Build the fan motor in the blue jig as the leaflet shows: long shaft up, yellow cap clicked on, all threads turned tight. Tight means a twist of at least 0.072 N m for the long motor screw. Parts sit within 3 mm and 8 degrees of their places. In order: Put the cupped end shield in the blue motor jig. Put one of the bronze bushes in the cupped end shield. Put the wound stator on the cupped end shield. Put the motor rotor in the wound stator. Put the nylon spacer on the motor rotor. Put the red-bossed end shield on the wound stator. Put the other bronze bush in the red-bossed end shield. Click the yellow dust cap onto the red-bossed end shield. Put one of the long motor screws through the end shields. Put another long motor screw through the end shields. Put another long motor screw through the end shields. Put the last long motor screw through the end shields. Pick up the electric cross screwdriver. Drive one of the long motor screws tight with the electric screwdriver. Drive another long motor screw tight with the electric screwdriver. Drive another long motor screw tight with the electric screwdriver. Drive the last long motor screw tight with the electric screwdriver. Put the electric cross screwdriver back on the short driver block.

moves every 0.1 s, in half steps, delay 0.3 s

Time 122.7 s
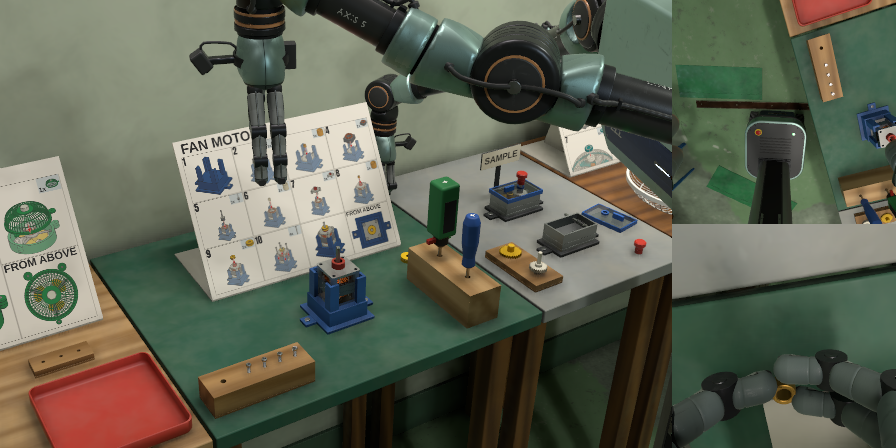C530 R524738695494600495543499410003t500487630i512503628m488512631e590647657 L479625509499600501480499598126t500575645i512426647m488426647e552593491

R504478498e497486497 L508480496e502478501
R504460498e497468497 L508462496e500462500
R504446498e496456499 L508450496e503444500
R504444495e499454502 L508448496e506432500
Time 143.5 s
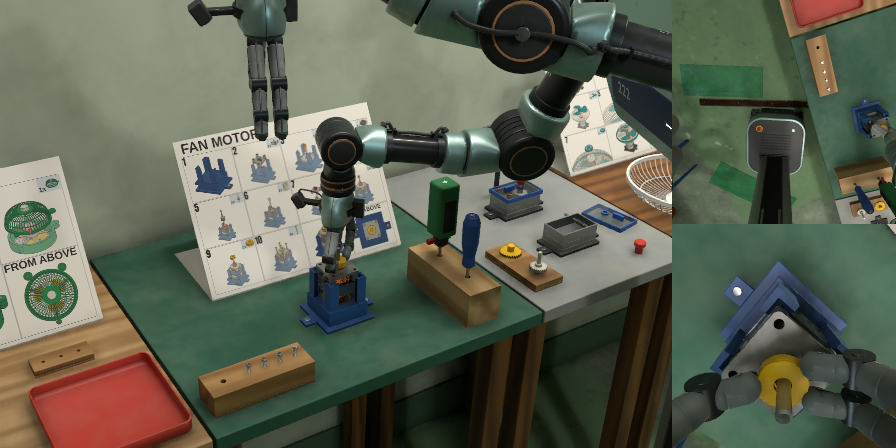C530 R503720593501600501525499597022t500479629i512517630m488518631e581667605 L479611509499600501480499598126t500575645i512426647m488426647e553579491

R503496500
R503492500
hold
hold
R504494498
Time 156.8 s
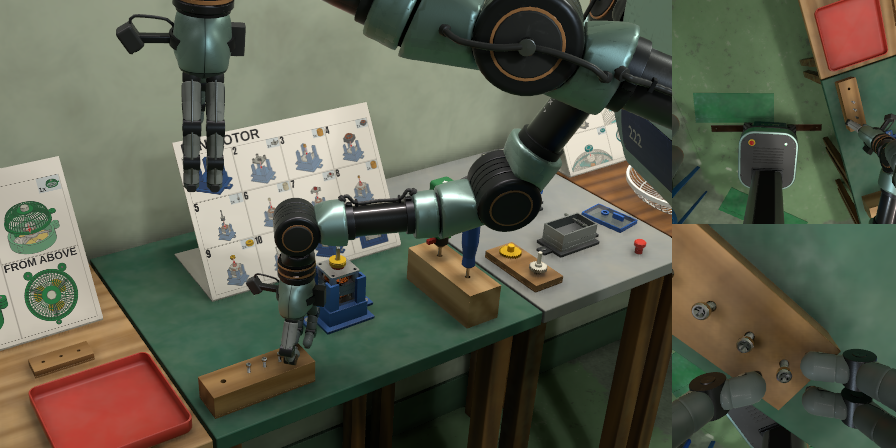C530 R487734547500600499525501597019t500481630i512517630m488518631e560665554 L467611470496600502482497598126t500575646i512426647m488426647e537574450

Rt500503500i500495500m500495500 Le501498508
R494508500t500503500i500495500m500495500 Le499508507
Rt500504500i500495500m500495500 L450476515502500504500e509470508
Rt500499500i500499500m500497500 L458496512500500497500e505490507
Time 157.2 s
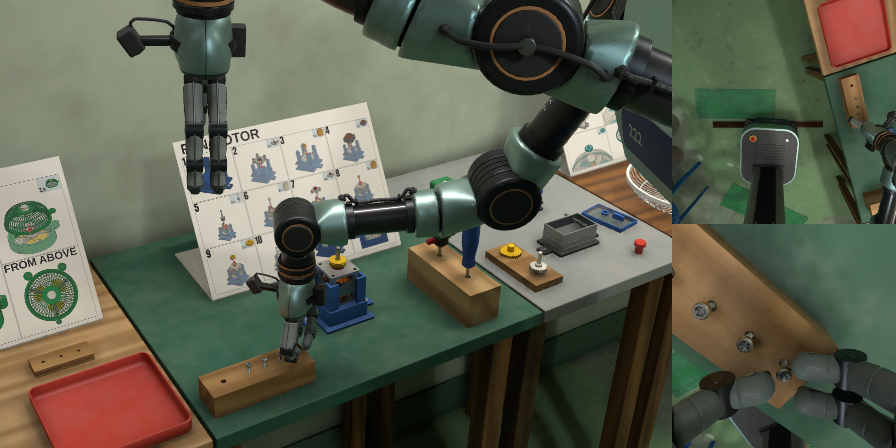C530 R487734547500600499525501597007t500487630i512511630m488511631e560665554 L467610469496600502481497598126t500575646i512426647m488426647e537573450

Rt500501498i500499499m500499499 L453476515500500506500e509464508
Rt500503497i500498498m500499498 L463508510498500493500e505496507
R493500502 L454482514499500502500e515466507
R492484504i500496498m500498499 L471528507496500486500e505504507
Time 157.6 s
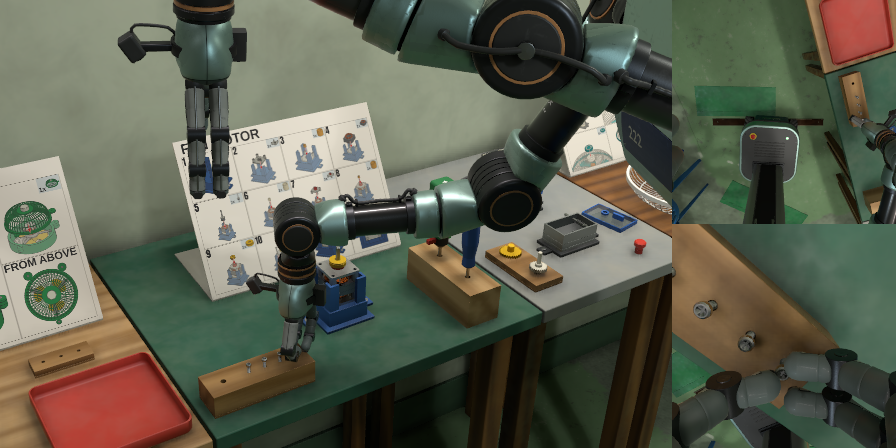C530 R487734547500600499525501597002t500488630i512509631m488507631e560665554 L467610469496600503481497598126t500575646i512426647m488426647e538572450

R495474503 L457484513502500501500e509470508
R495470503 L469524508499500489500e498504506
R493478502t500502500i500497499 L451470514500500506500e513462506
L469522508496500489500e502502507
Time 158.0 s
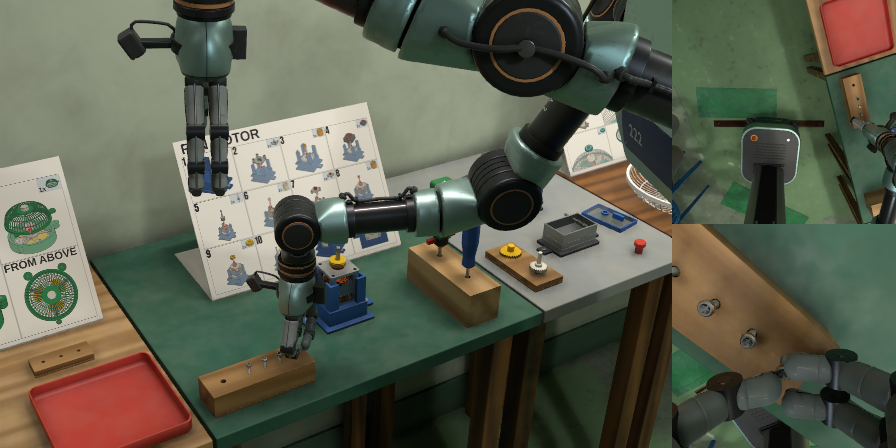C530 R487731547500600500525501597000t500490628i512508630m488505629e561665555 L468613469498600501481498598126t500575646i512426647m488426647e538573450

L450468515502500507500e510460506
R494508500i500496498 L467522508498500490500e499502507
L450472515500500506500e512462508
L468524510499500489500e499500507
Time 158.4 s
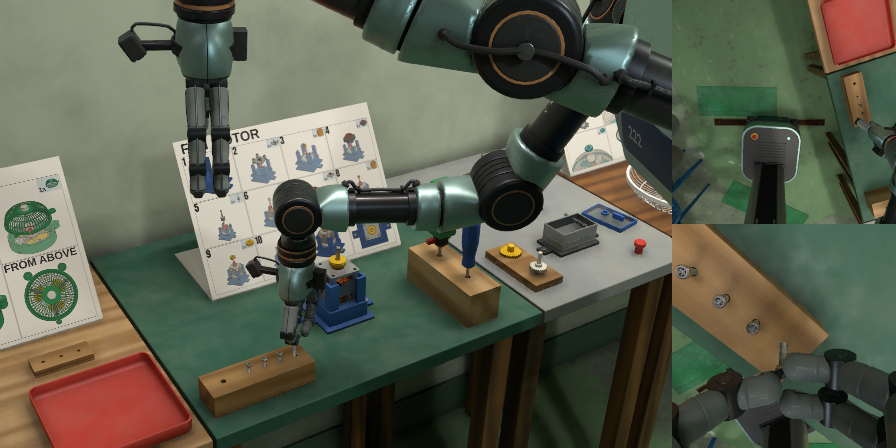C530 R487726547500600500525500597000t500490629i512508630m488504629e561665555 L469613469499600501481499598126t500575646i512426647m488426647e538573450

L450472515503500505500e512462505
L468522507498500490500e498502506
L449470514500500506500e515462507
L469526508498500487500e505502507
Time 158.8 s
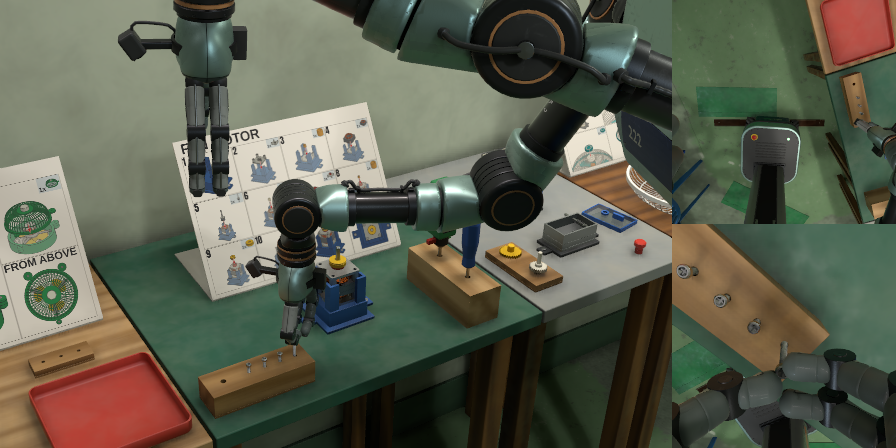C530 R487727547500600499525500597000t500490629i512508630m488504629e561665555 L467611469496600502481497598126t500575646i512426647m488426647e538573450

L451470514500500506500e510462506
L465518510499500492500e502502507
L450468515500500506500e516460506
L469526508498500487500e503504505
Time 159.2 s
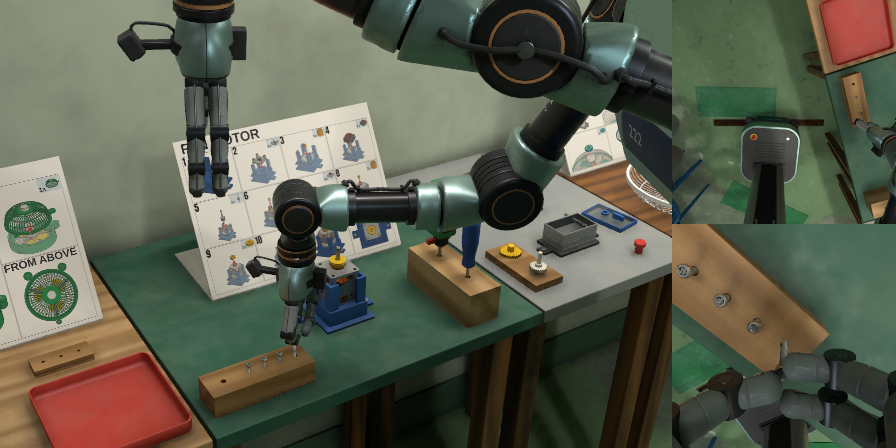C530 R487727547500600499525501597000t500490629i512508630m488504629e561665555 L469613469499600501481498598126t500575646i512426647m488426647e538573450

L450472515500500506500e512462508
L469524508499500489500e499504507
L450470515500500506500e516462506
L467524508498500490500e499502507
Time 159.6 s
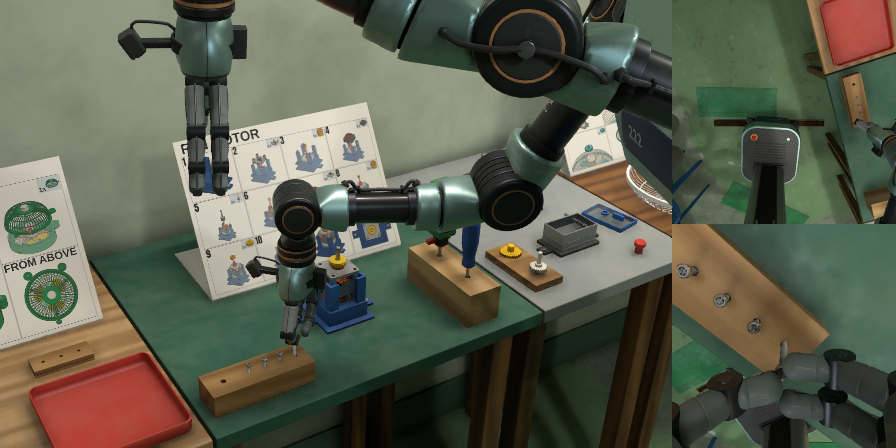C530 R487726547500600499525501597000t500490629i512508630m488504629e561665555 L468612469498600502481498598126t500575646i512426647m488426647e538573450

L447468516502500507500e515460507
L469526508499500489500e498504506
L451470514500500506500e510462506
L469524508498500487500e505502507
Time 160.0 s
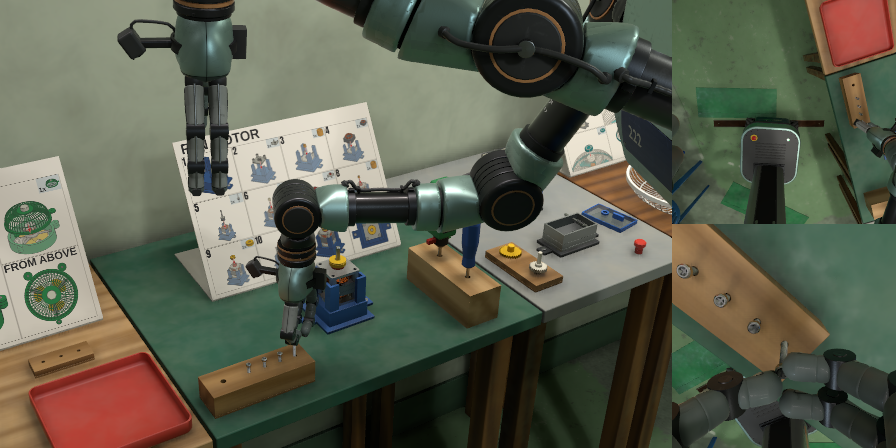C530 R487727547500600499525500597000t500490629i512508630m488504629e561665555 L467611469496600502481497598126t500575646i512426647m488426647e538573450

L451470514500500506500e509460508
L468526510498500490500e499504507
L450472515500500506500e515464507
L465520510498500490500e503500505
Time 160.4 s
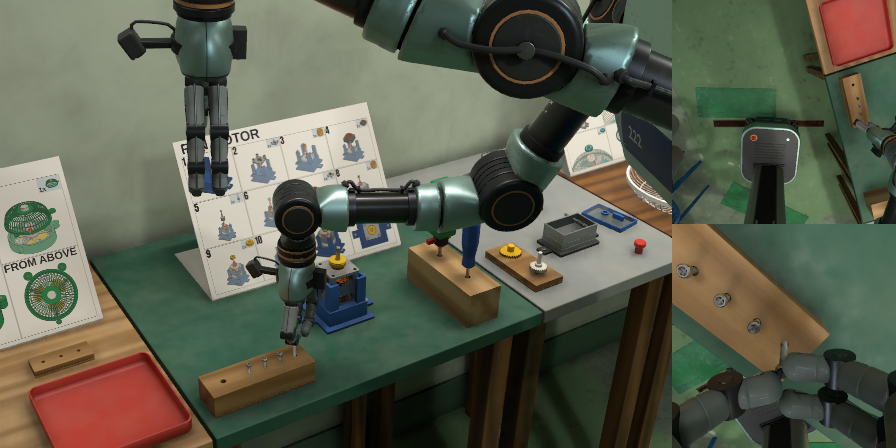C530 R487726547500600499525501597000t500490629i512508630m488504629e561665555 L469612469499600502481498598126t500575646i512426647m488426647e538573450

L451470514502500504500e513460506
L472530508499500486500e500506506
R493504502 L451474514502500504500e515464507
R493494502 L467524508498500490500e499502507
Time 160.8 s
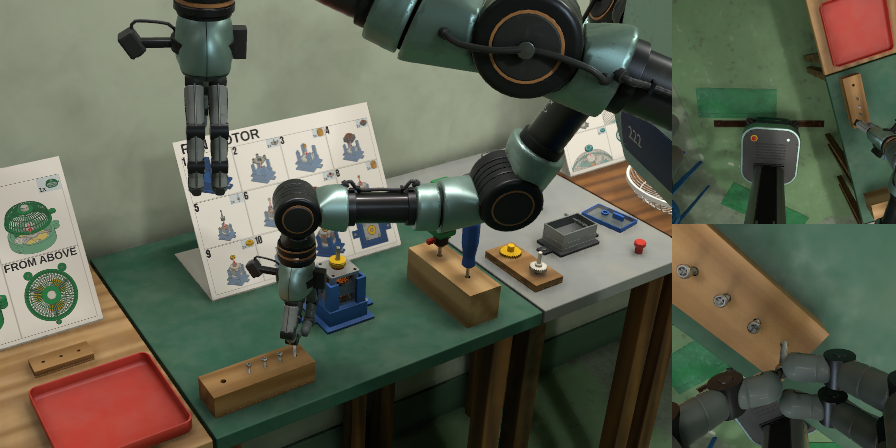C530 R487726547500600499525501597000t500490629i512508630m488504629e561665555 L468612469497600501481498598126t500575646i512426647m488426647e538573450

R493478505 L450472515500500506500e515462507
R501474514 L468524510496500489500e505502507
R508474525 L450470515502500507500e509462508
R521474547501498498500 L469524508499500489500e500504506
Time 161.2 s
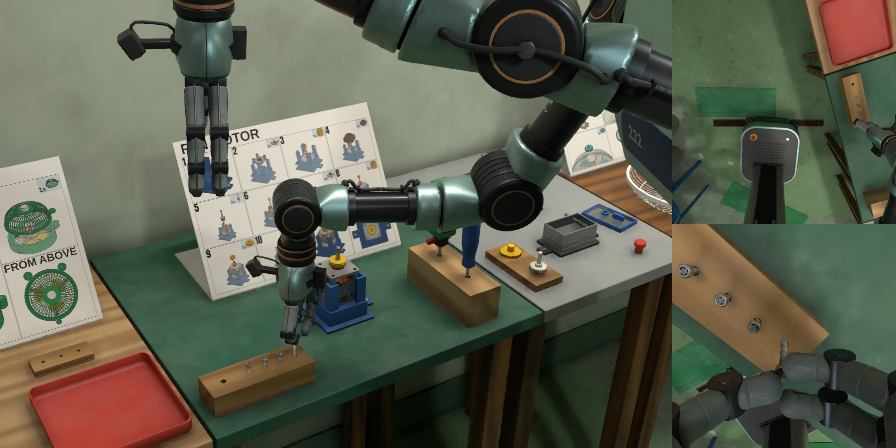C530 R487725547500600499525501597000t500490629i512508630m488504629e561665556 L468613469499600502481498598126t500575646i512426647m488426647e538573450

R528466566500494497500 L453472515502500504500e513462506
R540464583500492497500 L469524508498500487500e505502507
R543460589498492499500 L450472515500500506500e512462508
R543462591498490499500 L468522510498500490500e499502507
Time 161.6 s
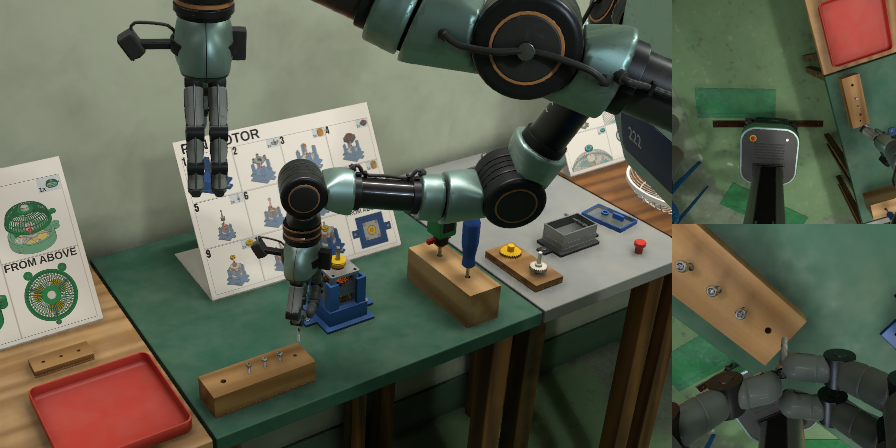C530 R491717554500600500524500597000t500490629i512508630m488504629e566666565 L468612469498600502481498598126t500575646i512426647m488426647e538573450

R542460593498488499500 L450472515500500506500e515462507
R540468592497484497500 L468526507498500487500e505502507
R537470589498480499500 L449468514502500507500e509458508
R529490574498480499500 L468526507499500489500e502504507
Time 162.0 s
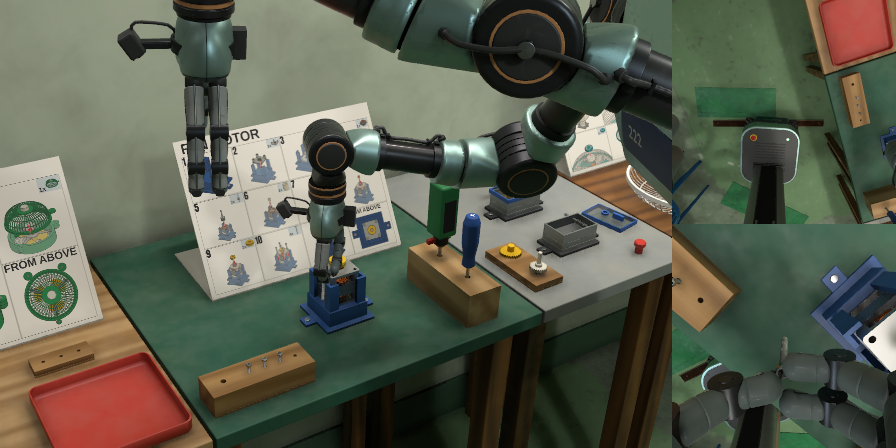C530 R502708572500600500517500599000t500490629i512508630m488504629e575660588 L469613469499600502481498598126t500575646i512426647m488426647e537573450

R515506560498482499500 L450472513500500506500e514462509
R502524538498488499500 L466522506496498489500e505500510
R492530522 L449468514500500506500e514460509
R489530509 L468528510499500489500e498504509
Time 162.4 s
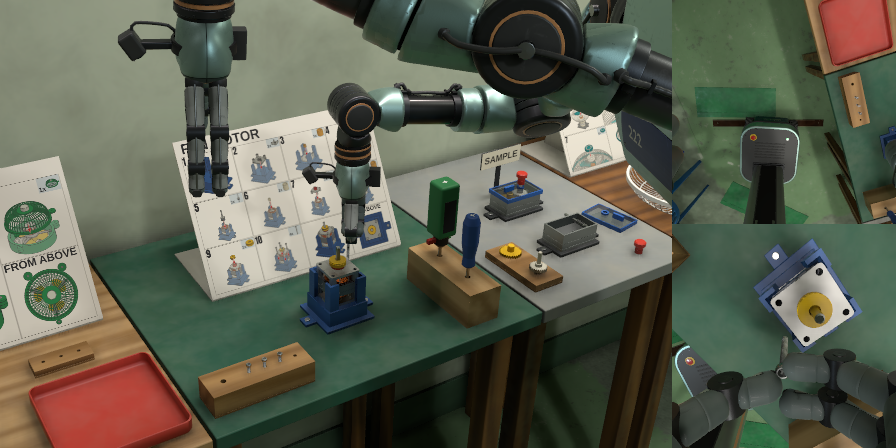C530 R511703588502600498502502600000t500490629i512508630m488504629e582645608 L469613469499600502481498598126t500575646i512426647m488426647e537573449

R487516510 L451472514502500504500e514462509
L467522508498500490500e501502508
L449464517501500508500e511456509
L470524511499500489500e501502508
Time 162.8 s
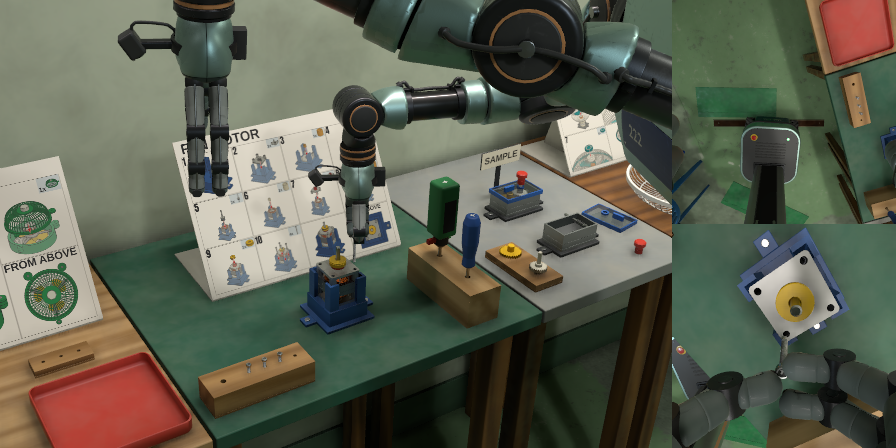C530 R512707591503600497498503600000t500490629i512508630m488504629e583646608 L468613469498600502481498598126t500575646i512426647m488426647e537574449

L452472517502500504500e515462507
L466522506498500490500e499500507
L450472513500500506500e514462509
L468526507498500487500e504504508
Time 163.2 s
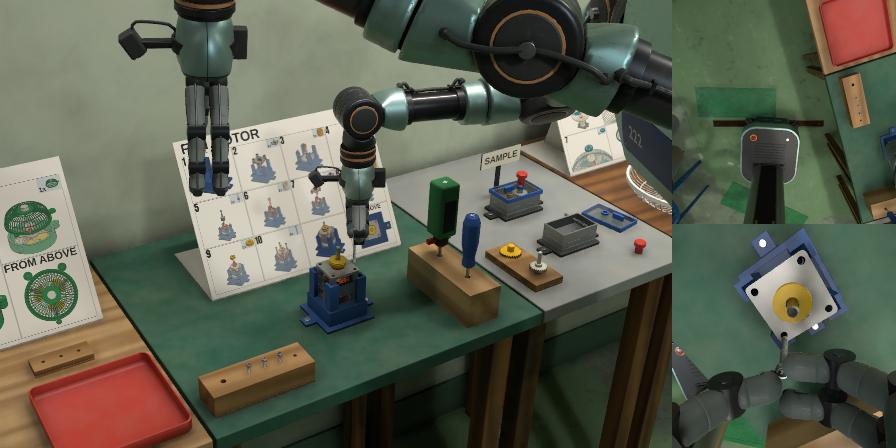C530 R512707591502600497498503600000t500490629i512508630m488504629e583645608 L469612469498600502481498598126t500575646i512426647m488426647e538573450

L450468515500500506500e514458509
L467524511498500490500e502502510
L449468517502500507500e514462509
L468524510499500489500e502502507
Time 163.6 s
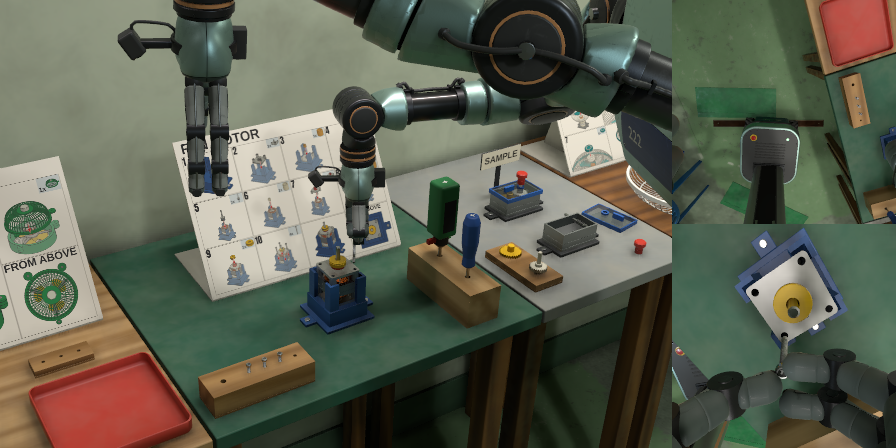C530 R512707591503600498498503600000t500490629i512508630m488504629e583645608 L467611469496600502481497598126t500575646i512426647m488426647e537573450

L450468513500500506500e514460509
L467524508498500490500e498502509
L449468514500500506500e516460509
L469526508498500487500e504504508
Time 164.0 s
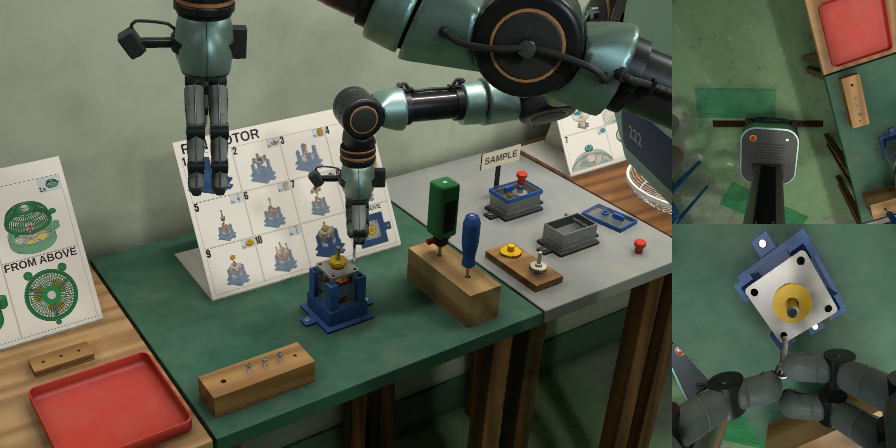C530 R512707591502600498498503600000t500490629i512508630m488504629e583645608 L468612469498600502481498598126t500575646i512426647m488426647e537573450

L450470515500500506500e514462509
L468524510499500489500e502504507
L450470515503500505500e512462508
L468526507498500487500e505504507
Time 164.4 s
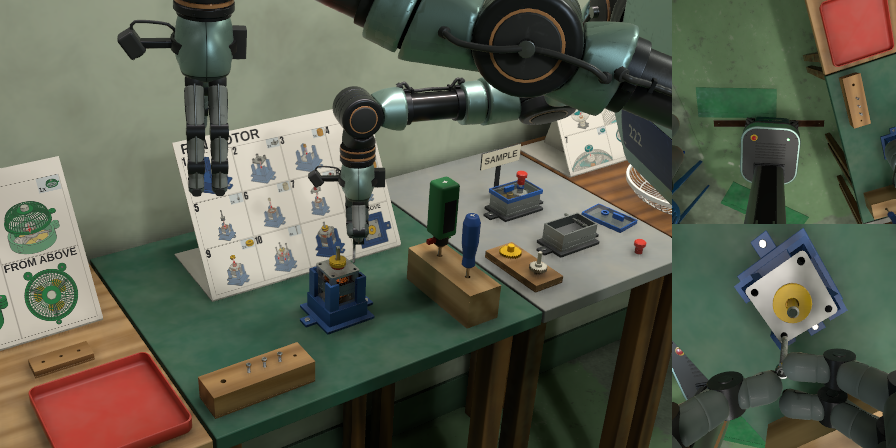C530 R512707591502600498498503600000t500490629i512508630m488504629e583645608 L468612469498600501481498598126t500575646i512426647m488426647e538573450

L449470514500500506500e516462509
L468524510496500489500e505504510
L450472515500500506500e516464509
L469524508499500489500e499504507
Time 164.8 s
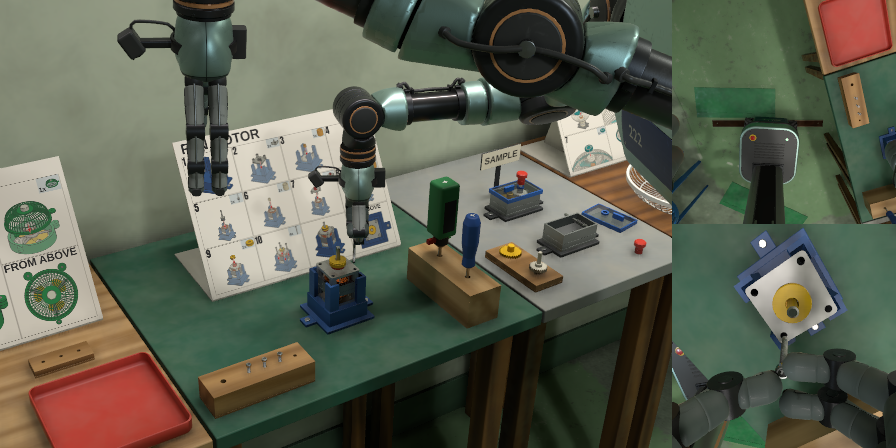C530 R512706591503600498498503600000t500490629i512508630m488504629e583645607 L468612469499600502481498598126t500575646i512426647m488426647e537573450

L450468515502500507500e510462506
L468524507496500489500e501502508
R489512507i500495497 L450468515500500506500e514458509
R490522505 L468524510499500489500e502502507
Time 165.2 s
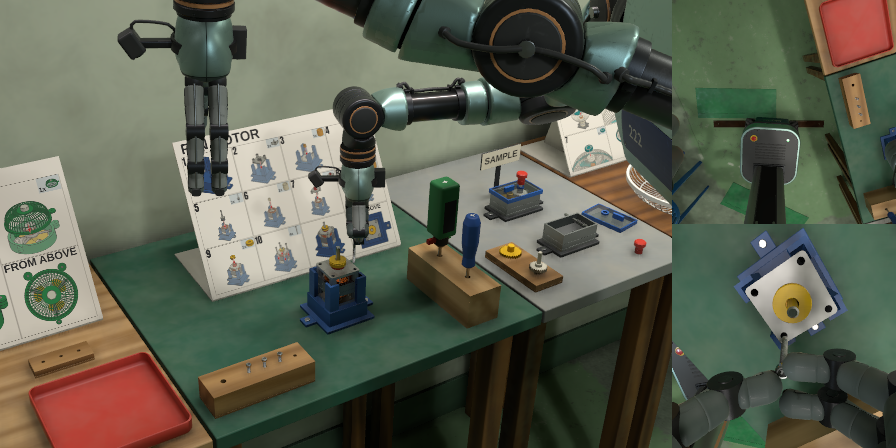C530 R512707591502600497498503600000t500490629i512508630m488504629e583645608 L469612469498600502481498598126t500575646i512426647m488426647e537573449

R490524505500502500500 L450472515503500505500e512464508
R490524505 L467524508499500489500e503502505
R489520507 L449468514500500506500e516460509
R492520506 L469526508496500489500e498504509
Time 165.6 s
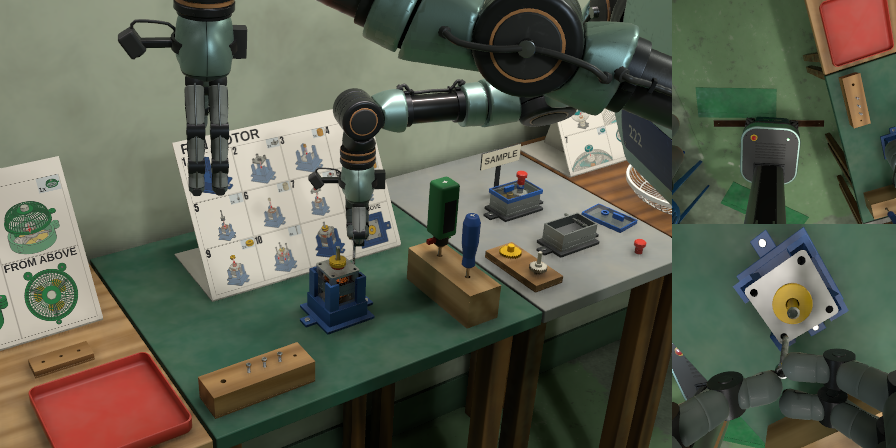C530 R512708591503600497498503600000t500490629i512507630m488504629e583647607 L469613469498600502481498598126t500575646i512426647m488426647e537573449

R489514507 L450470515500500506500e516462509
R490512505500500500500 L469522508498500487500e504502508
L450470515502500504500e515462507
L467524508498500490500e499502507
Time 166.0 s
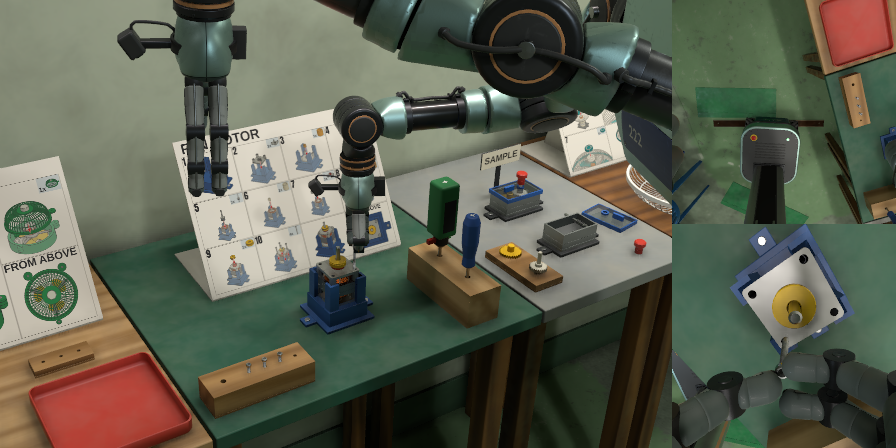C530 R512711591503600497499503600000t500490629i512507630m488504629e583648605 L468612469498600501481498598126t500575646i512426647m488426647e538573450

L449470514502500507500e514464509
L465520510499500492500e499502507
L449464517502500507500e514458509
L468522510496500489500e505500510
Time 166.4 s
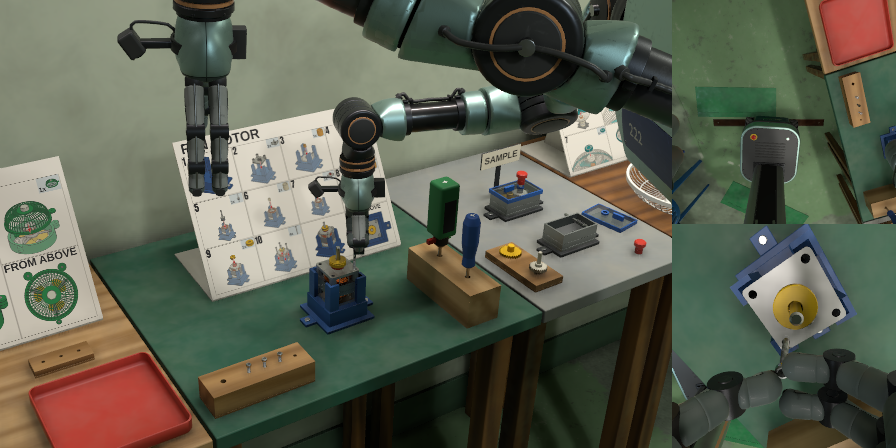C530 R512711591503600497499503600000t500490629i512507630m488504629e583648605 L467611469496600502482497598126t500575646i512426647m488426647e538573449

L451474514499500504500e516464509
L469530508498500487500e501506508
L451472514502500504500e515462507
L469526508498500487500e505504507
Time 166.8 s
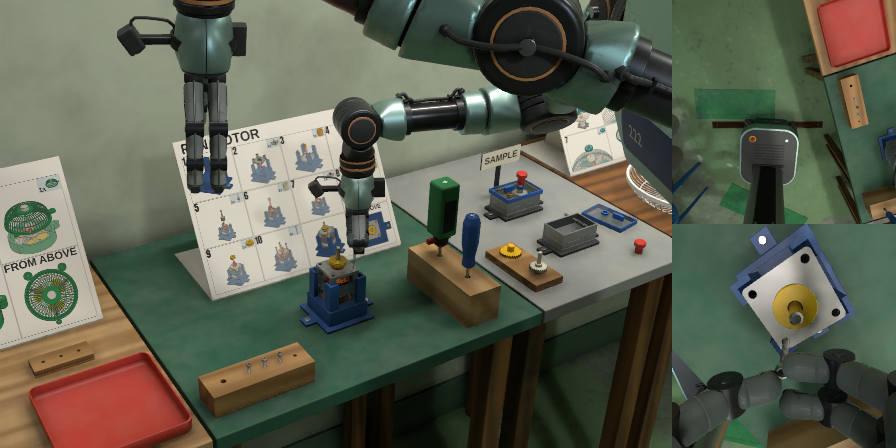C530 R512711591503600497499503600000t500490629i512507630m488504629e583648605 L467610469495600502482497598126t500575646i512426647m488426647e538573450

L450470515500500506500e515462507
L467522508498500490500e499502507
L450468515502500507500e509460508
L469524508498498487500e505502507
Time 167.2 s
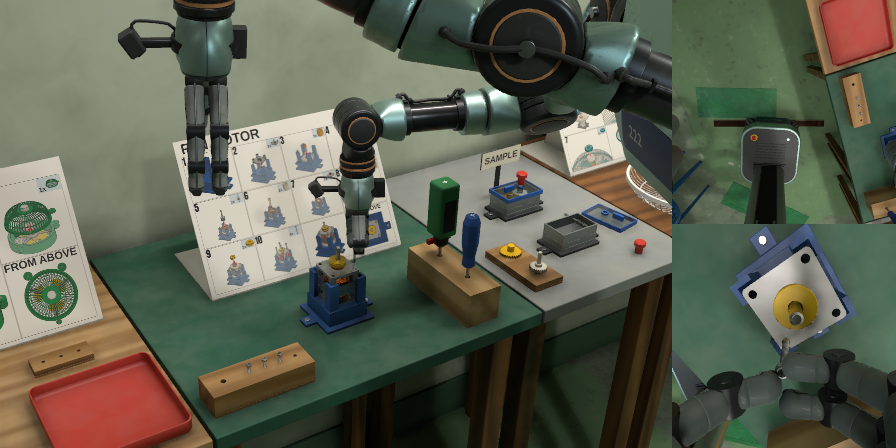C530 R512711591503600497498503600000t500490629i512507630m488504629e583648605 L469612469498600501481499598126t500575646i512426647m488426647e538573450

L450468515502500507500e509460508
L467524508498500490500e499502507
L450472515502502507500e509462508
L468524510498500487500e504502508
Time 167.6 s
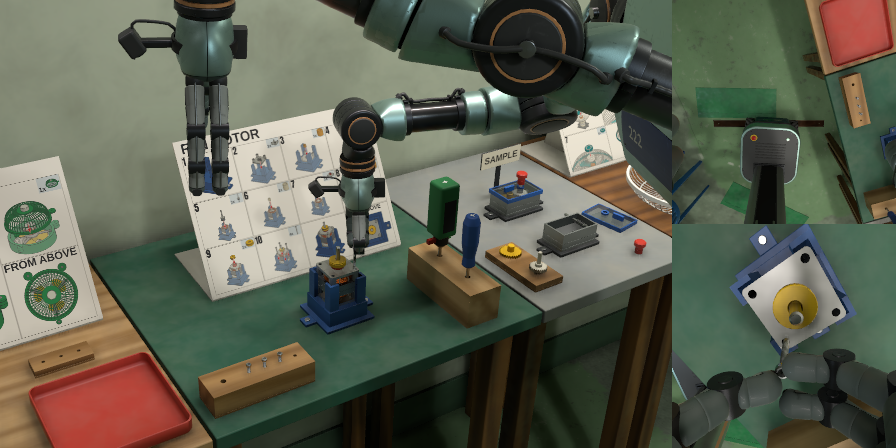C530 R512711591503600497498503600000t500490629i512507630m488504629e583648605 L469612469498600501481499598126t500575646i512426647m488426647e538573450

L450470515500500506500e512460508
L468526507498498487500e504502508
L449470514502500507500e513462506
L467522508498500490500e502502507
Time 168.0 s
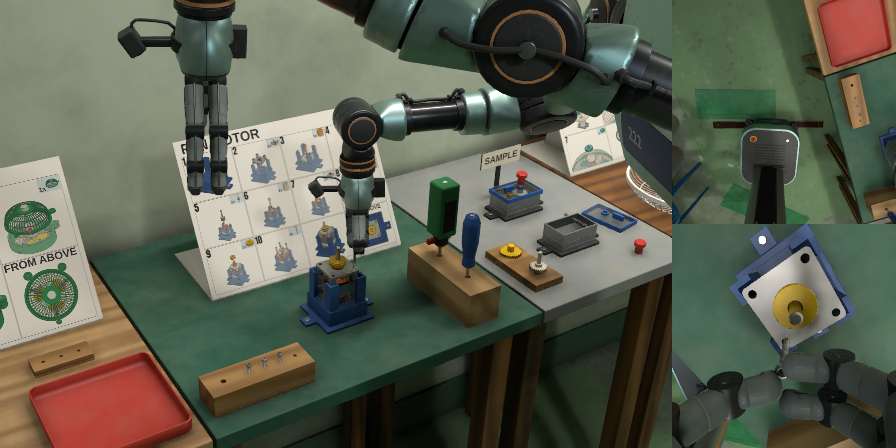C530 R512711591503600497498503600000t500490629i512507630m488504629e583648605 L468612469498600501481498598126t500575646i512426647m488426647e538573450

R491506508 L450468515502502507500e511462509
L468522510499500489500e501500508
L451472514502500504500e512460508
R490516505 L469524508496498489500e498502509
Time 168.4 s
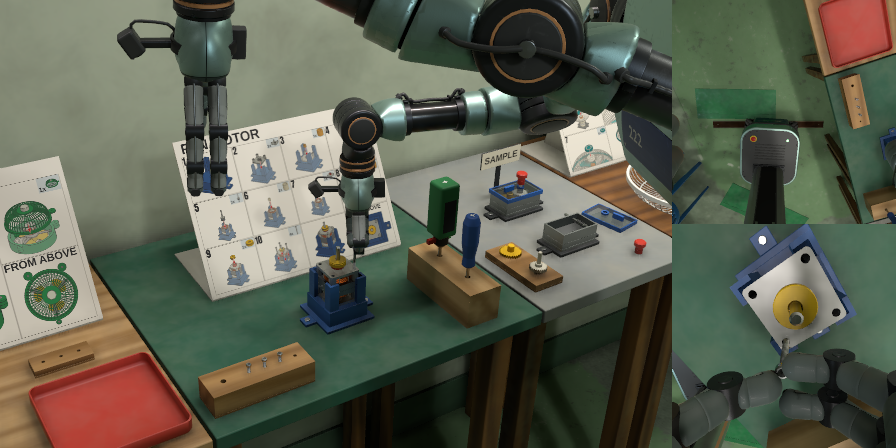C530 R512711591503600497498503600000t500490629i512507630m488504629e583648605 L468612469498600501481498598126t500575646i512426647m488426647e538573450

R490526505 L450468515500500506500e516460509
R490534505 L469526508498500487500e504504508
R489532509 L450470515500500506500e512462508
R492536506 L468524507496498489500e504502508
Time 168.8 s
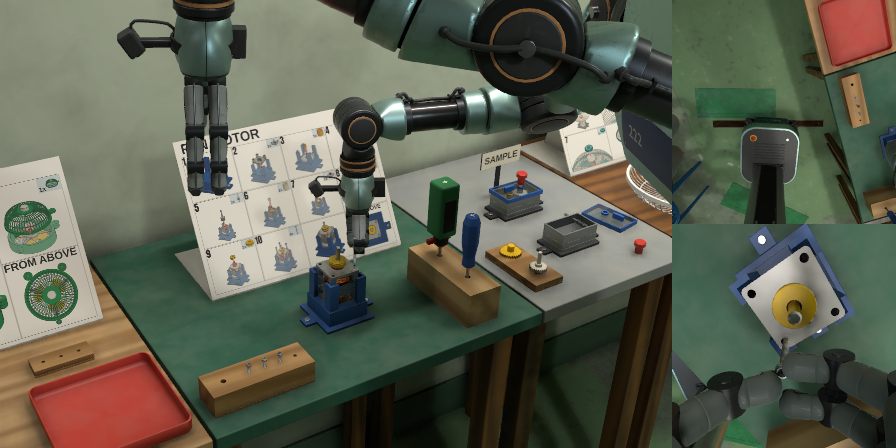C530 R513713591503600496499504600000t500490629i512507630m488504629e583649604 L467610469496600502481497598126t500575646i512426647m488426647e538573450

R492532506 L450472515502500504500e515464507
R493532505 L467524511499500489500e505504507
R492522506 L451474514502500504500e512464508
R493518505 L469530508498500487500e504508508
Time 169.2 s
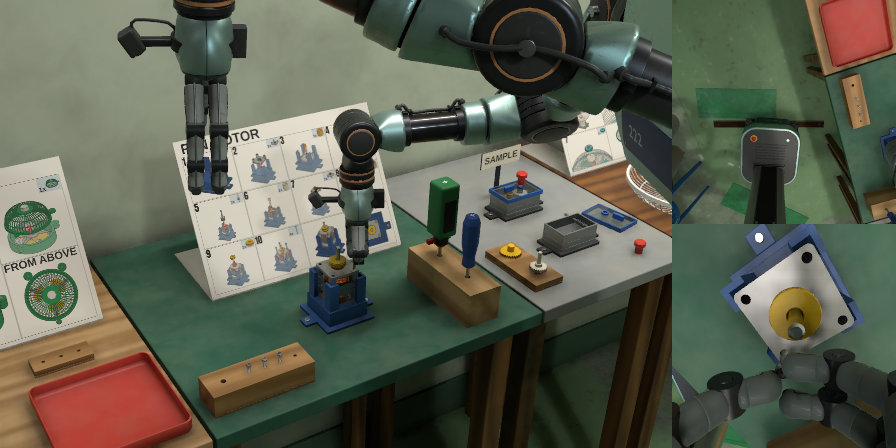C530 R513718591503600497498503600000t500490629i512507630m488504629e583652601 L469612469498600501481499598126t500575646i512426647m488426647e537573450

L449470514500502506500e516462509
L467522508498500490500e501502508
L450472515502500507500e509464508
L467524508498498490500e501502508
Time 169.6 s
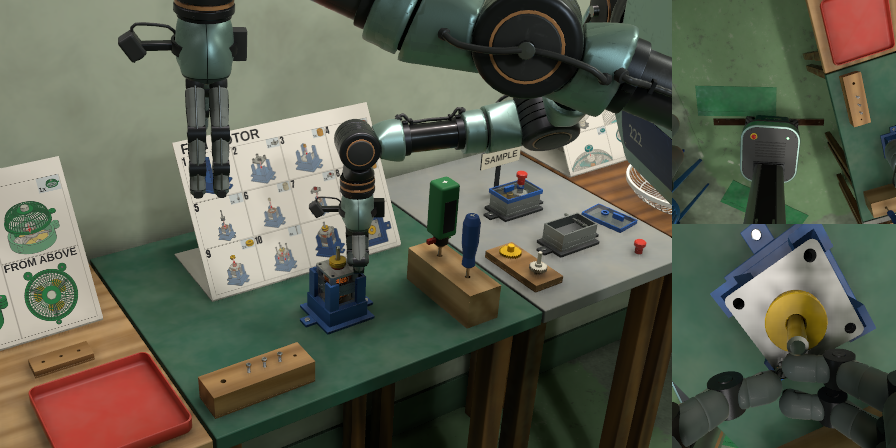C530 R513721591503600497499503600000t500490629i512507630m488504629e583653600 L468613469499600502481498598126t500575646i512426647m488426647e538573450

L451470514500500506500e509460508
L469526508498500487500e504502508
L451470514502500504500e515460507
L469526508499500489500e498504509
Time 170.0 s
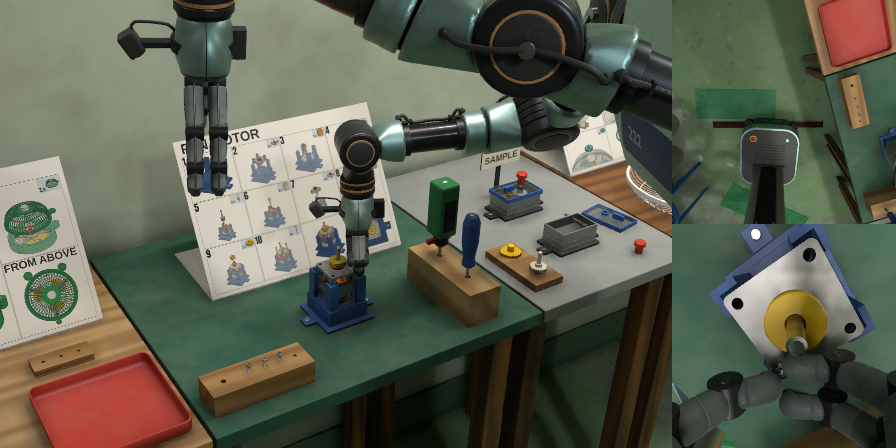C530 R512721591503600497498503600000t500490630i512507631m488504629e583653600 L468612469498600501481498598126t500575646i512426647m488426647e537573450

L449466514500500506500e516460509
L469526508496500489500e501504508
R492506506 L451472514500500506500e514462509
L468524510499500489500e505504507
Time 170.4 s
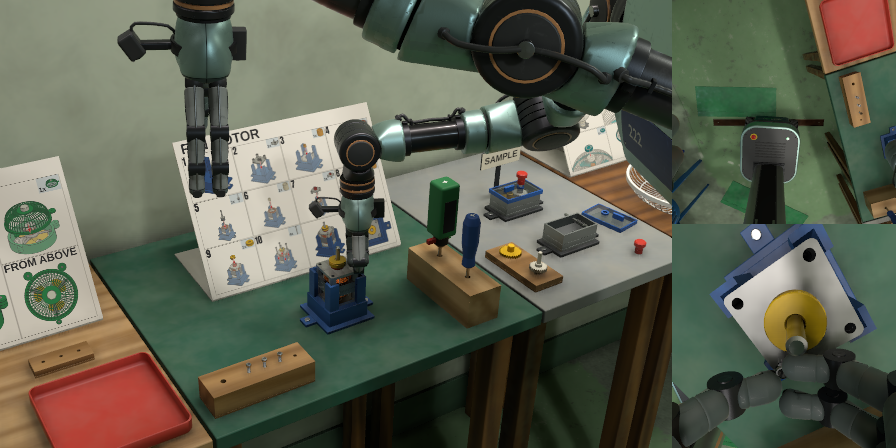C530 R512721591503600497498503600000t500490629i512507630m488504629e583653600 L468612469498600502481498598126t500575646i512426647m488426647e537573449

L449466517502500507500e512460508
L467524508498500490500e498502509
L453474512502500504500e512464508
L471526507498500487500e499502507
